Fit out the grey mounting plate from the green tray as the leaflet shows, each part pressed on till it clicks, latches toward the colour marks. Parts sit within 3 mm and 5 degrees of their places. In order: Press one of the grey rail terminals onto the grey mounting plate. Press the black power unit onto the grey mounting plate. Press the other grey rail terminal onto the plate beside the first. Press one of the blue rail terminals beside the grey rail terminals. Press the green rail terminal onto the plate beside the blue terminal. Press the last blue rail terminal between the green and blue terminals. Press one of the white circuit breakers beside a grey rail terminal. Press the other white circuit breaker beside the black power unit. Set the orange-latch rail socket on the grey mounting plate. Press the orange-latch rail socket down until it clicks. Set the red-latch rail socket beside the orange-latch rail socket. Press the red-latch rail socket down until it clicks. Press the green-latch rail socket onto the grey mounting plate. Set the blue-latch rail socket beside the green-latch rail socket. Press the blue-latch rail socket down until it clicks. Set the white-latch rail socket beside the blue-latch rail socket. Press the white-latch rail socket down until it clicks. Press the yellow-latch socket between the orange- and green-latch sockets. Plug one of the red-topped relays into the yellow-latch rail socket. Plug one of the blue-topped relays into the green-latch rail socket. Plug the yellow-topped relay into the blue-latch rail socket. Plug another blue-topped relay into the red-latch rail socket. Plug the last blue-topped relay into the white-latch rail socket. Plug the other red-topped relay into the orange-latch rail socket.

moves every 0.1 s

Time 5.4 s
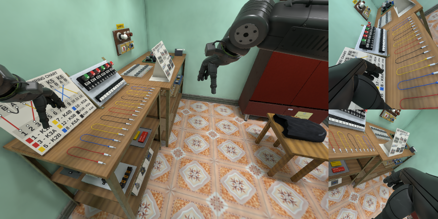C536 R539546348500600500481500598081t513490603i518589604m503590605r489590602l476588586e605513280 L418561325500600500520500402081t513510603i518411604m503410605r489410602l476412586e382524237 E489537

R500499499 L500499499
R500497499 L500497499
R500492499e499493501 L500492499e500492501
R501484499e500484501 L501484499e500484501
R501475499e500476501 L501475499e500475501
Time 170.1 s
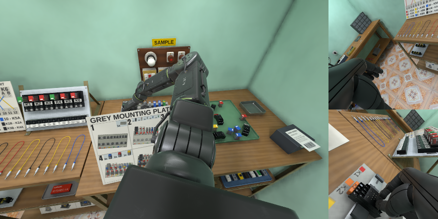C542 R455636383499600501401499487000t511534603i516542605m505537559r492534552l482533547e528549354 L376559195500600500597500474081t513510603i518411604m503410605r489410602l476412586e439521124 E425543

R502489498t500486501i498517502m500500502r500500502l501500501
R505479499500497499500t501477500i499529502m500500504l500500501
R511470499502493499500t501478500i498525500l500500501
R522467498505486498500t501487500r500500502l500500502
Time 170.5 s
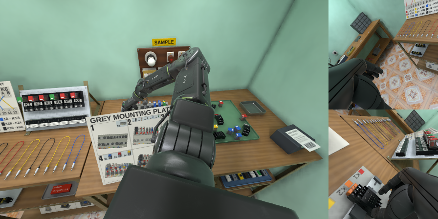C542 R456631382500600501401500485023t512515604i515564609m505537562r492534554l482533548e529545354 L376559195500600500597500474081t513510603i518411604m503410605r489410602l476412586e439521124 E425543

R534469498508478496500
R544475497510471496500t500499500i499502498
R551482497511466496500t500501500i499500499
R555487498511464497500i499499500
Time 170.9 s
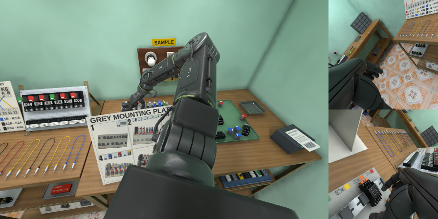C542 R468623382502599512409507459030t512510604i513568605m505537562r492534555l482533550e533534351 L376559195500600500597500474081t513510603i518411604m503410605r489410602l476412586e439522124 E425543

R557492498512463497500
R558495498511462499500i500499500
R558498498511461500500
R559499498510461501500t501501501i500499500
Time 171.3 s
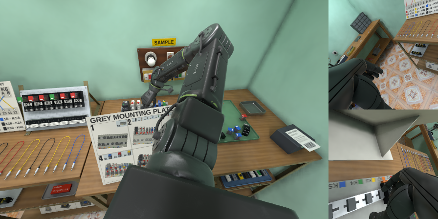C542 R486620382496597524433515427029t512511604i513567605m505537562r492534555l482533550e540528347 L376559195500600500597500474081t513510603i518411604m503410605r489410602l476412586e439521124 E425543

R559500499509460501500
R560500499507460501500
R560500500506460502500t500501500
R560501500504461502500
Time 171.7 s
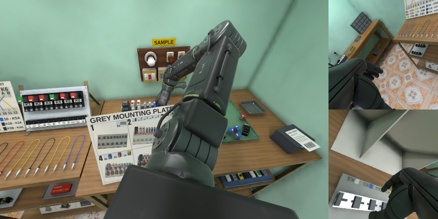C542 R504620382482594528470522407028t513512605i513567606m505537562r492534555l482533550e545526344 L376559195500600500597500474081t513510603i518411604m503410605r489410602l476412586e438521124 E425543

R560501500503461501500
R560501500502461500500e512504495
R561500501501461499500
R560500501500461498500
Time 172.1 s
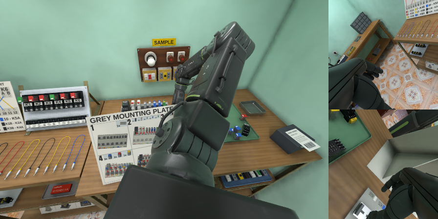C542 R522621382469593520511525404027t513512605i513567606m505537562r492534555l482533550e549527342 L376559195500600500597500474081t513510603i518411604m503410605r489410602l476412586e438521124 E425543

R560500501499461497500e498499501
R559500501499461495500e491495503
R558499501499462494500e486492505
R557499501499462492500
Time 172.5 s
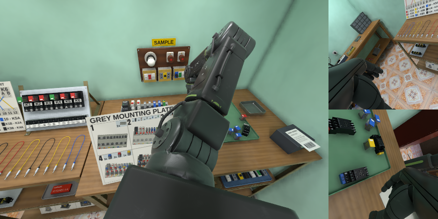C542 R541621382466594506551523417027t513512605i513567606m505537562r492534555l482533550e548526342 L376559195500600500597500474081t513510603i518411604m503410605r489410602l476412586e438522124 E425543

R557499501500463491500
R557500501502463490500
R557500501503463489500
R556501500504463488500
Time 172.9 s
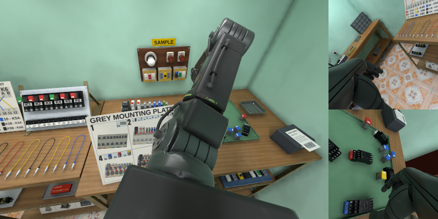C542 R559621382476597495581517445027t513512605i513567606m505537562r492534555l482533550e547524342 L376559195500600500597500474081t513510603i518411604m503410605r489410602l476412586e438521124 E425543

R554503500505464488500
R554507499507464488500
R553510499508464488500
R549517499508467490500
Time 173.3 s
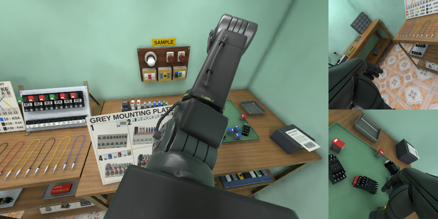C542 R577623383491599494598508482027t513512605i513567606m505537562r492534555l482533550e547521340 L376559195500600500597500474081t513510603i518411604m503410605r489410602l476412586e438521124 E425543

R543524499508471491500
R530528499506479494500e492518512
R518529499504487497500
R508521499
